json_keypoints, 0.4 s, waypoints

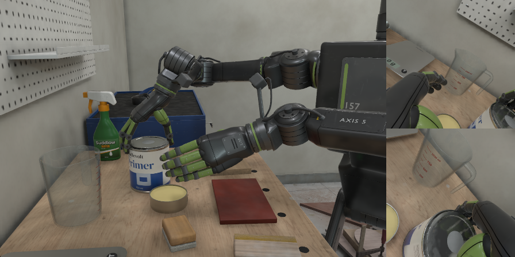R 433 -431 113, -12 2 -99, 85 -52 -11, 96, tips 15 -2 124, 20 111 120, 3 112 122, -14 108 121, -28 104 102. L 465 -271 139, -10 -89 -45, -99 10 2, 96, tips 15 22 117, 21 -116 118, 4 -116 120, -13 -117 116, -28 -114 95. Camera 941 160 370, -72 -64 -27, -66 75 -1
{"right": {"points": [447.7, -433.5, 232.0, 384.3, -400.8, 119.4, 482.3, -461.4, 106.3], "thumb": [15.0, -2.4, 124.2], "index": [20.4, 111.3, 120.2], "middle": [2.9, 111.9, 122.0], "ring": [-13.7, 108.0, 121.3], "little": [-28.0, 104.1, 102.3]}, "left": {"points": [477.3, -164.3, 192.2, 407.5, -265.1, 139.8, 522.9, -276.9, 137.5], "thumb": [14.7, 22.2, 117.3], "index": [21.0, -115.5, 118.2], "middle": [3.9, -116.0, 119.8], "ring": [-12.6, -116.9, 115.8], "little": [-28.2, -113.8, 95.0]}}

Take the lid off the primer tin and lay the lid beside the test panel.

{"right": {"points": [440.1, -413.9, 230.3, 381.0, -384.0, 117.5, 469.2, -437.8, 105.1], "thumb": [16.3, 20.7, 125.2], "index": [20.2, 98.1, 124.2], "middle": [3.9, 102.3, 123.3], "ring": [-12.6, 103.0, 122.2], "little": [-28.3, 105.5, 101.4]}, "left": {"points": [466.2, -199.6, 190.3, 389.6, -296.1, 139.4, 503.8, -316.4, 138.4], "thumb": [15.0, 22.3, 116.7], "index": [20.9, -115.4, 118.2], "middle": [3.9, -116.2, 119.8], "ring": [-12.6, -117.3, 116.0]}}
